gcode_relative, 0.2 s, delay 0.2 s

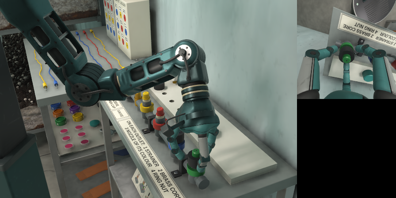R 75 -447 950, 0 0 -100, 88 47 0, 54, tips 0 -35 152, 31 18 152, -30 17 152. Base. Camera -560 -566 1468, 82 30 -48, 32 -95 -5

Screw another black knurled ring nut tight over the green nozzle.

G91 G1 X0.4 Y0.2 Z-0.1 A0.0 B0.0 C12.5 S41.9
M100 (thumb) 0.0 7.0 0.1
M100 (index) -7.3 -4.0 0.4
M100 (middle) 5.8 -4.0 0.1
